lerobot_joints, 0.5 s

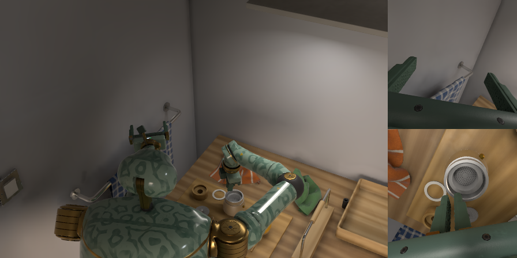R joints 94 38 -96 90 -122 89 -85, 557 -185 123, 11 7 -99, -92 -38 -13, 8. L joints 51 -9 -37 128 90 124 -21, 522 112 431, 95 29 -7, 29 -96 2, 110. Torso joints 299. Base. Camera -824 -339 1546, 76 16 -63, 17 -98 -4
{"right_j1.pos": 94.4, "right_j2.pos": 37.6, "right_j3.pos": -95.8, "right_j4.pos": 90.2, "right_j5.pos": -122.4, "right_j6.pos": 88.7, "right_j7.pos": -84.9, "right_grip.pos": 7, "left_j1.pos": 50.7, "left_j2.pos": -9.1, "left_j3.pos": -37.4, "left_j4.pos": 128.1, "left_j5.pos": 90.3, "left_j6.pos": 123.7, "left_j7.pos": -20.5, "left_grip.pos": 100, "t1.pos": 298.5, "forward.pos": 0.0, "left.pos": 0.0, "turn_left.pos": 0.0}

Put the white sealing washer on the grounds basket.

{"right_j1.pos": 85.7, "right_j2.pos": 36.7, "right_j3.pos": -89.0, "right_j4.pos": 94.7, "right_j5.pos": -138.5, "right_j6.pos": 81.4, "right_j7.pos": -38.0, "right_grip.pos": 8, "left_j1.pos": 50.7, "left_j2.pos": -9.2, "left_j3.pos": -37.4, "left_j4.pos": 128.1, "left_j5.pos": 90.3, "left_j6.pos": 123.7, "left_j7.pos": -20.5, "left_grip.pos": 100, "t1.pos": 298.5, "forward.pos": 0.1, "left.pos": -0.2, "turn_left.pos": 0.0}
